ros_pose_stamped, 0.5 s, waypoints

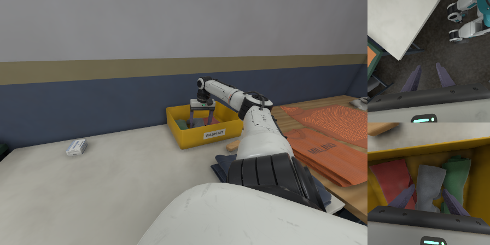R 308 -767 52, 7 -7 -100, 87 49 2, 93. L 365 315 221, 15 -10 -98, -99 -1 -15, 51. Base. Head -66 29. Camera 107 -83 461, 36 -80 -48, -91 -41 0
right_pose: {position: {x: 0.3078, y: -0.7673, z: 0.0519}, orientation: {x: 0.506, y: 0.861, z: -0.014, w: 0.048}}
right_gripper: {position: 0.0935}
left_pose: {position: {x: 0.3648, y: 0.3150, z: 0.2215}, orientation: {x: -0.704, y: 0.704, z: -0.089, w: 0.017}}
left_gripper: {position: 0.0508}
base: {forward: 0.0000, left: 0.0000, turn_left: 0.000}
head: {pan: -1.150, tilt: 0.499}

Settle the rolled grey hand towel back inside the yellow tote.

right_pose: {position: {x: 0.3095, y: -0.7707, z: 0.0302}, orientation: {x: 0.510, y: 0.859, z: -0.015, w: 0.049}}
right_gripper: {position: 0.0895}
